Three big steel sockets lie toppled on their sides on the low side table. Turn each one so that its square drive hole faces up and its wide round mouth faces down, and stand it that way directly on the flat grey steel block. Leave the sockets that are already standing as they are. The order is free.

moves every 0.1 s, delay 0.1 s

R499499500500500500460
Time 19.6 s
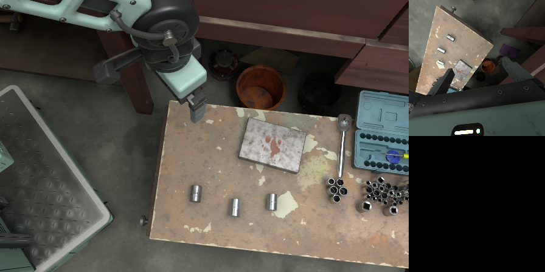C573 R487644315500600500438500578110e420535297

R502502498500500500460
R507507493501499500460
R516516486504496499460
R525526479508491498474
R533534473512486497500
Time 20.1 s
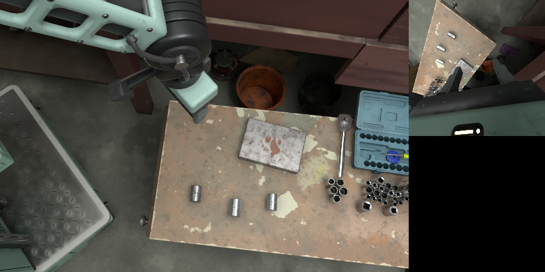C573 R492649310500600504434497575070e425536295

R537537470515482496500
R538539468517480494500
R538539469517480493500
R538539470517480491500
R538541470518480490500
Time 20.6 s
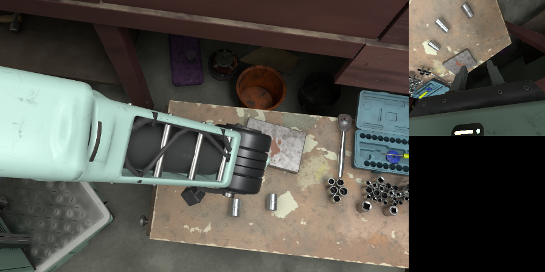C573 R515672293503593536410486542044e451558266

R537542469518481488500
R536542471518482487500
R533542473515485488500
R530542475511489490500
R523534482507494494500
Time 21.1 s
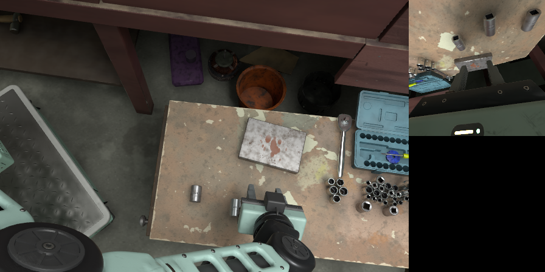C573 R532693279505580560401497512044e461589242

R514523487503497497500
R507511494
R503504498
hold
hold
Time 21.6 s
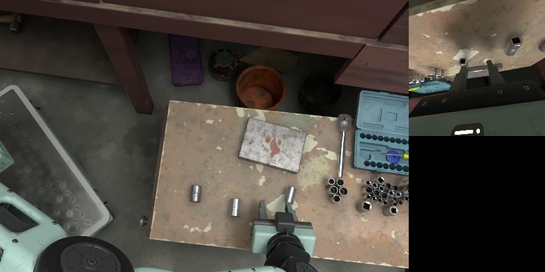C573 R538702274505577564400500508044e465608239

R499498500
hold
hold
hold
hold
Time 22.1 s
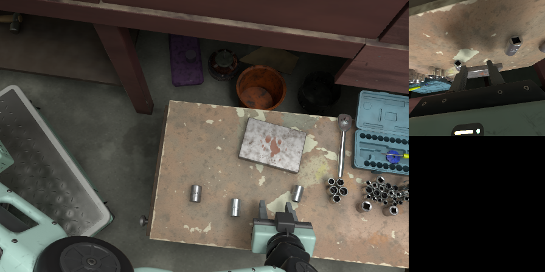C573 R538702274505577564400500508044e465607239

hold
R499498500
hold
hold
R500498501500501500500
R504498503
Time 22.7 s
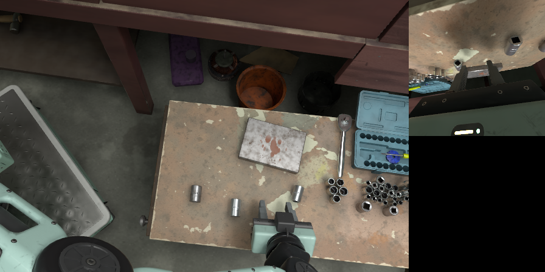C573 R537702274505577564400500508044e465607239

R509497506500503500500
R518496510500508500500
R526496513500512500500
R527502514500513500500
R523509511500512499500
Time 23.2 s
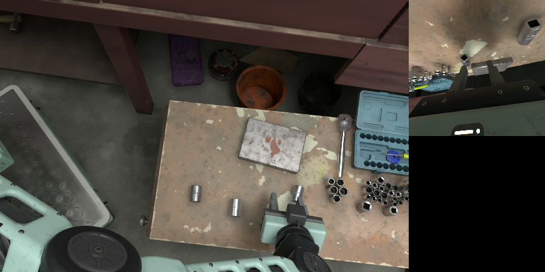C573 R547701279513577563402500521044e468609244

R514514507500508499500
R504515503
R500511500500501500500
R499505499
R499501500
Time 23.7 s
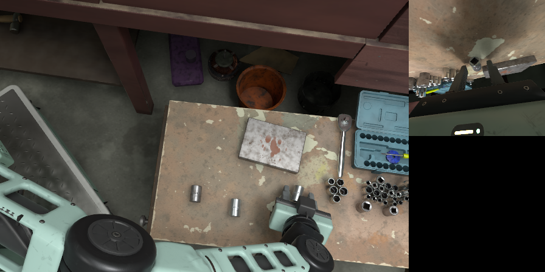C573 R552708281519577561405500530044e470614246

hold
hold
hold
R500498500500500500460
R500498500500500500460
R499499500500500500460
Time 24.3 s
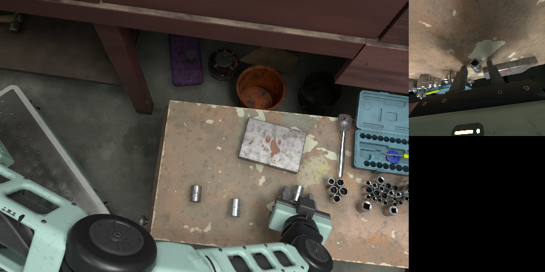C573 R552708281519577561405500531044e470614246

R499499500
R499499500500500499478
hold
R499496500500500500500
R499492501
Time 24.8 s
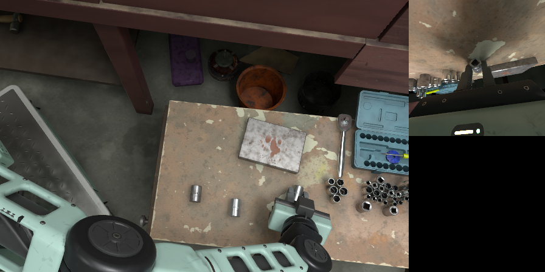C573 R552708281520577561405500531022e470614246

R499483503502506505500
R499472505506517514500
R497469507509527522500
R496471510511534527500
R496476513513537530500
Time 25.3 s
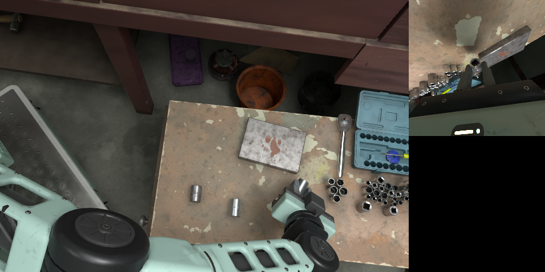C573 R551696284520575563426469560022e469602248

R495479516513537531500
R494483518513536532500
R493486521514536532500
R492490523514536533500
R492493524513536533500
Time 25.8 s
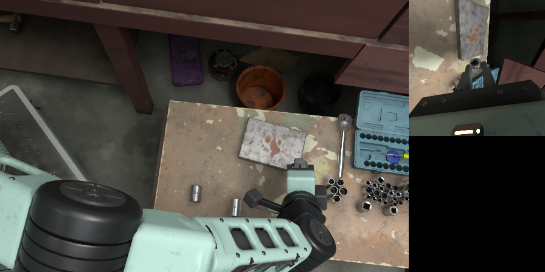C573 R548688293521571567499432573022e469594254

R492496524513536533500
R493498524514535533500
R492500525514535534500
R492501524514534534500
R492505523514534534500
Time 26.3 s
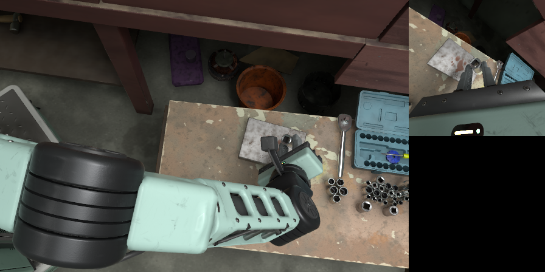C573 R544688307523568570583449523022e470587265

R493509522514534535500
R494514519513530532500
R494522516511524526500
R496522511507516517500
R498514505503507507500
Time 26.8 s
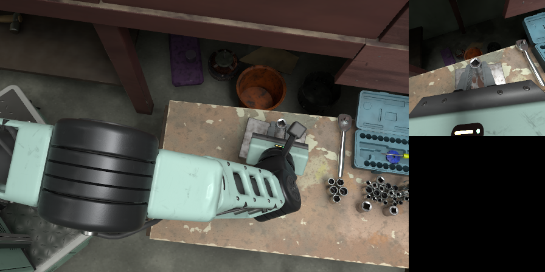C573 R541697317523564573596498471022e474593270

R499506502
hold
hold
hold
R499502499500500500500
R499506499
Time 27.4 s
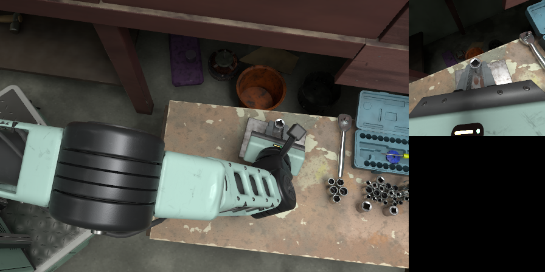C573 R541700317523564573595500470022e475595270

R500507500
R500505500
R499502500
hold
hold
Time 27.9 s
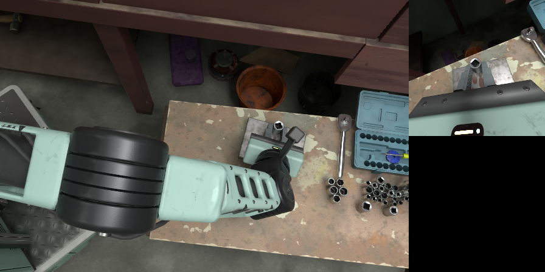C573 R541702317523564573595500470022e475597270

R499499500500500500525
hold
hold
hold
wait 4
R499496499
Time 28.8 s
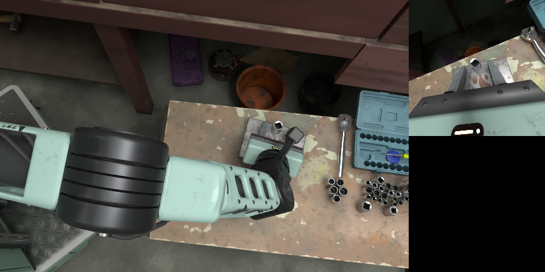C573 R541702317523564573595500470047e475597270

R498491496
R496481490
R492472482
R485468470500498500500
R478472460500495500500
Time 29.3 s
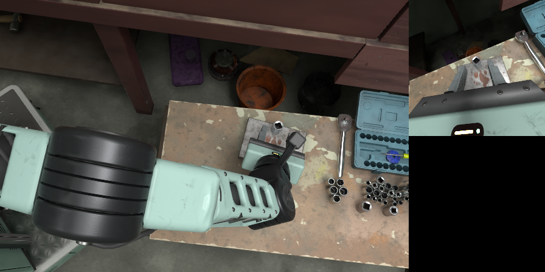C573 R539694311523564573595500470047e473591268

R473483452500493500500
R470495451500493500500
R469506451500493500500
R470513452500492500500
R474521459500493501500
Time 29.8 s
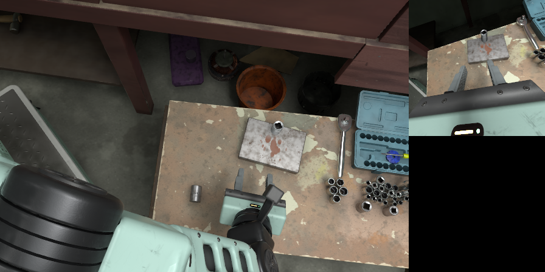C573 R524690285515564575598499481047e465584255

R478524467500495501500
R485519478500497500500
R492512487
R496506495500499500500
hold
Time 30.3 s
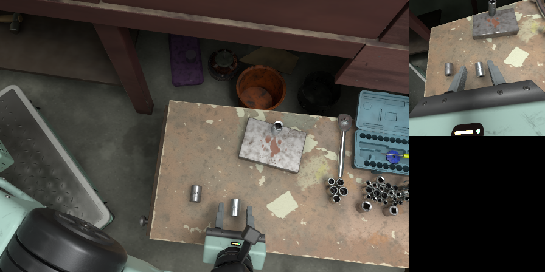C573 R516700272509564576599500488047e464592246

hold
hold
R500504502500498500500
R501509503500496500500
R501514504500494500500
R501515504500494500500
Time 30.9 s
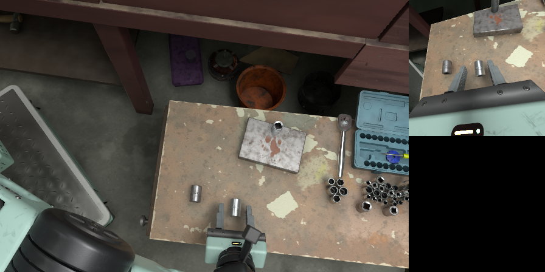C573 R516704273505564577600500494047e467597247

R500512503500496500500
R500507502
hold
hold
hold
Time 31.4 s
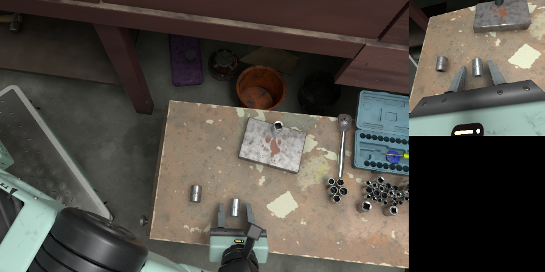C573 R517708274502564577600500497047e468602247

R499499500500500500460
R499499500500500500460
R499499500500500500460
R499499501500500499467
hold
hold
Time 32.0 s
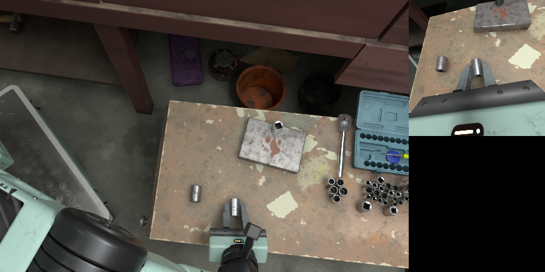C573 R517708274502564577600500497024e468601247

R500496500
R500492501
R501483502499495494500
R503472504498487484500
R504468506497478474500
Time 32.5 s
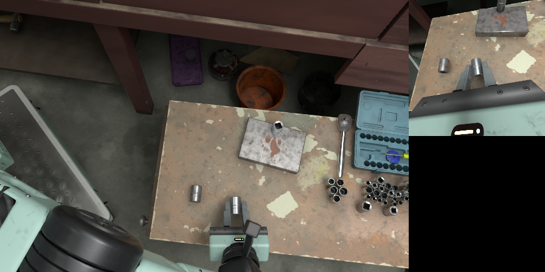C573 R517703275502565576600493503024e467598248

R505471509496472466500
R507476512496468463500
R509479514496467463500
R511483517496467463500
R512487520495467463500
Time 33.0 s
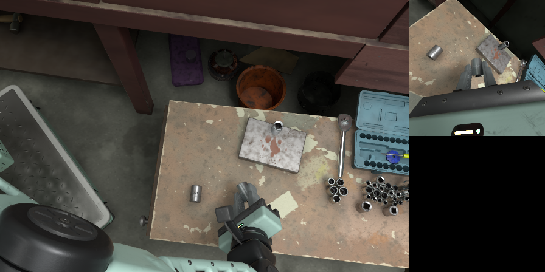C573 R521690281504568573561441552024e463587247

R513491521495466463500
R514494522495465464500
R514497522495465464500
R513499522494466465500
R514501522494465465500
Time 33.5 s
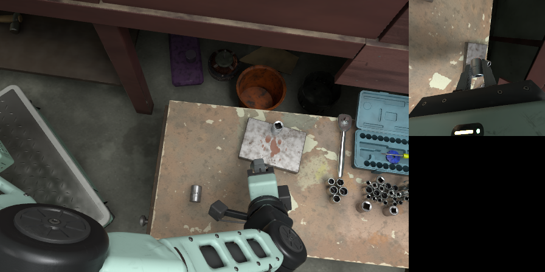C573 R529687293505572569464437569024e463588247

R514502522494464465500
R513505521494464466500
R513508521494464466500
R512514519495468470500
R509522516495474477500
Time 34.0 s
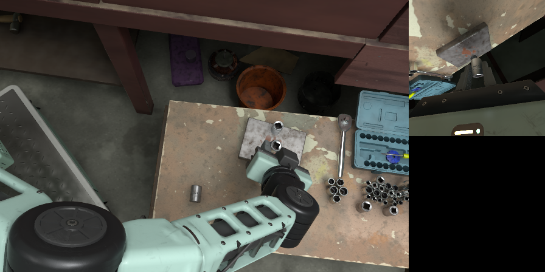C573 R537692305507576565405486527024e467596248

R506522511497484485500
R503515506499493493500
R500506501
R499501500
hold
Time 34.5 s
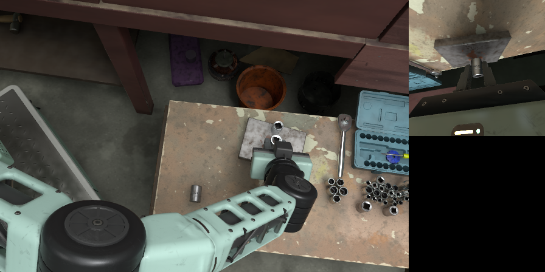C573 R539699308508576564401500512024e469603249

hold
hold
R499502500
R500506501
R500507501
R500505500
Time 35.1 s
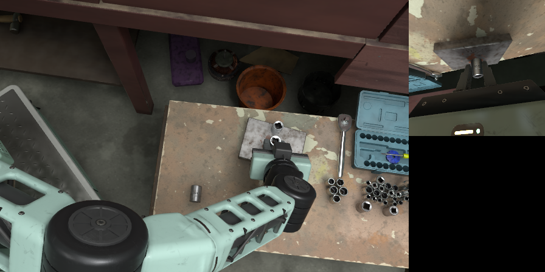C573 R539702308508576564401500512024e470605249

hold
hold
R499499500
hold
R499499500500500500500
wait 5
R499499500500500500523
hold
hold
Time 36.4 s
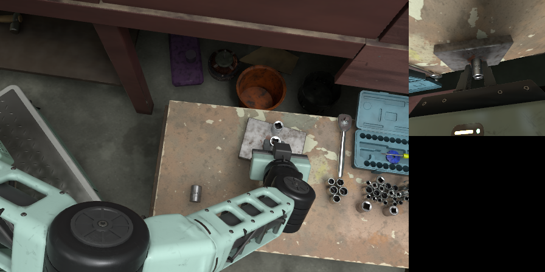C573 R539702308508576564401500512024e470605249

hold
hold
hold
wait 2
R500497499
R499493496499500500500
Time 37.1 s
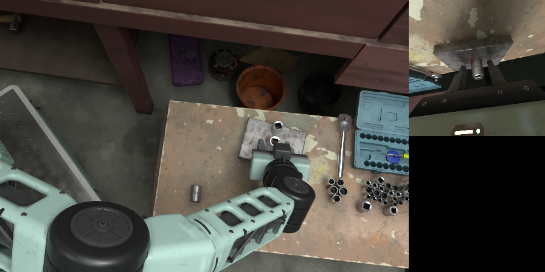C573 R539702308508576564401500512047e470605249

R496481489
R491471482
R477469474
R463475471
R453485471
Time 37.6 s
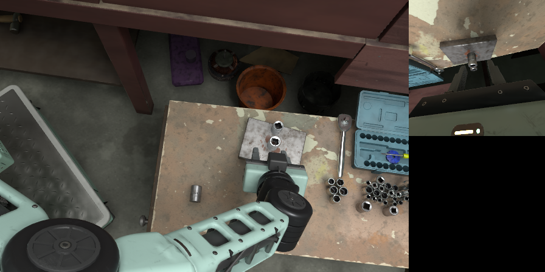C573 R532691298508577563401500512047e464596243

R448495473
R446505474
R448513475
R454520478500499500500
R462523482
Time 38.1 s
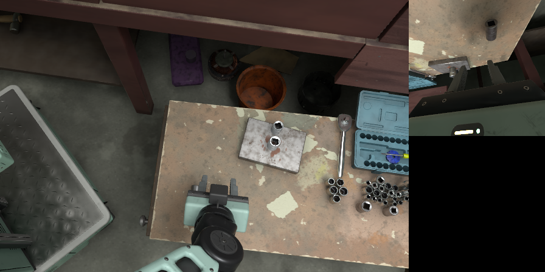C573 R503694283508577564401500512047e444587224

R474519488
R484512493
R493506497
hold
hold
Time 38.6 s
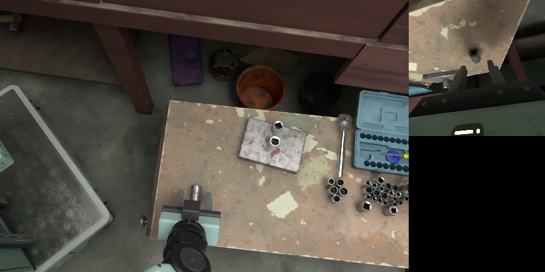C573 R495700279508577564401500512047e440590220

hold
R500504502
R500509504
R500514505500501500500
R500516505
R500512503
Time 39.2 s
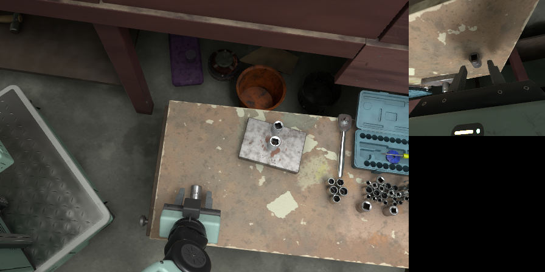C573 R495706281508577564401500512047e443595220

R499507502
hold
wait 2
R500499500500500500460
R500499500500500500460
R499499500500500500460
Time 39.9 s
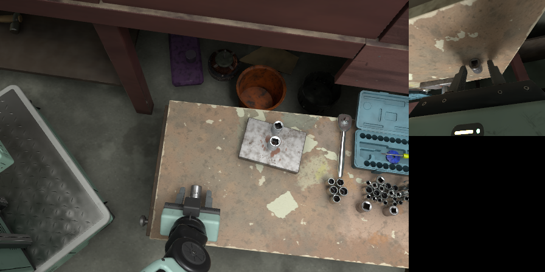C573 R495708281508577564401500512047e443596219

R499499500
hold
R500499500500500500475
hold
hold
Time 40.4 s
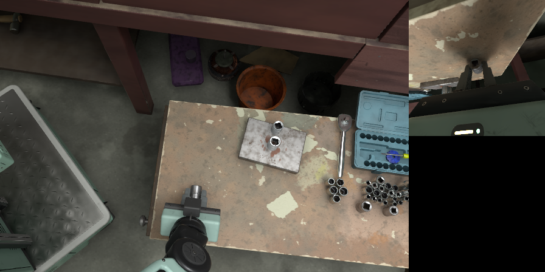C573 R495708281508577564401500512024e443596219

R500497501
R500492501
R502482502501506505500
R506471502503517514500
R510466504505526522500
R513469506506533528500
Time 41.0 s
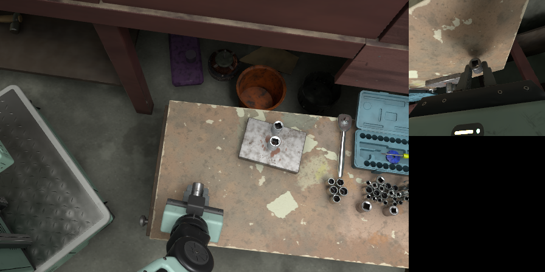C573 R497701282508576564403490524024e443590222

R516475508507537532500
R519480509507537533500
R523484510507538534500
R525489510507537534500
R526493511507536534500
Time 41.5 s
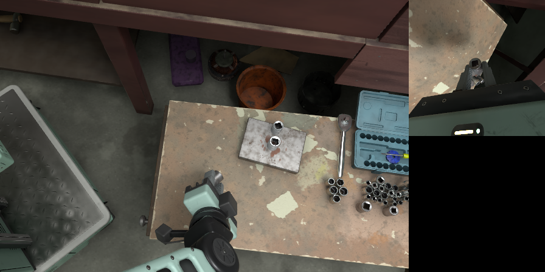C573 R506689286508573568459441569024e450579235

R526496511507536534500
R526498512508536536500
R526499511508536536500
R526500511507535536500
R527501511507535537500
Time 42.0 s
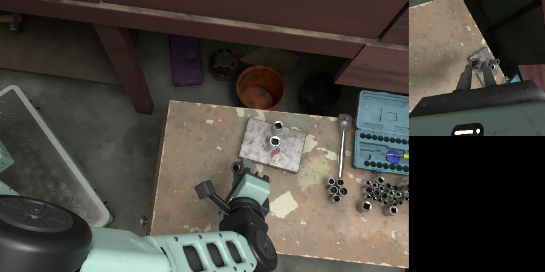C573 R522687292508568572557437553024e463582252

R526505511507535537500
R525508511507534537500
R521515510506530533500
R518523508505524526500
R512523505503515516500
